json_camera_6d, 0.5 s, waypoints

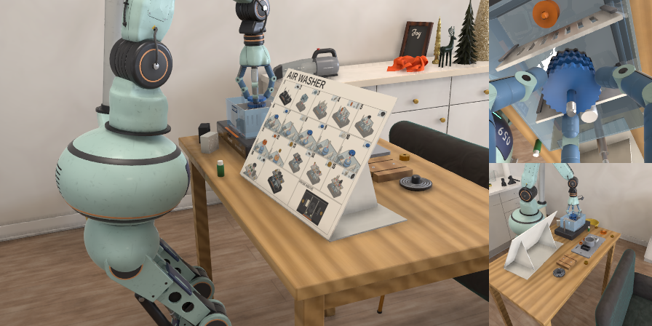R 35 -203 1584, 5 94 34, 83 15 -53, 51, tips 0 -32 147, 29 17 147, -30 17 146. Base. Camera 496, -4 -94 -34
{"arm": {"position": [0.035, -0.203, 1.584], "rotation": [0.551, -0.309, 0.775, 0.833, 0.150, -0.533], "gripper": 0.051, "thumb": [0.000, -0.032, 0.147], "index": [0.029, 0.017, 0.147], "middle": [-0.030, 0.017, 0.146]}, "base": [0.000, 0.000, 0.000]}

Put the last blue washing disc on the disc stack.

{"arm": {"position": [0.035, -0.203, 1.584], "rotation": [0.552, -0.301, 0.777, 0.833, 0.150, -0.533], "gripper": 0.058, "thumb": [0.000, -0.037, 0.147], "index": [0.033, 0.019, 0.147], "middle": [-0.034, 0.019, 0.147]}, "base": [0.000, 0.000, 0.000]}
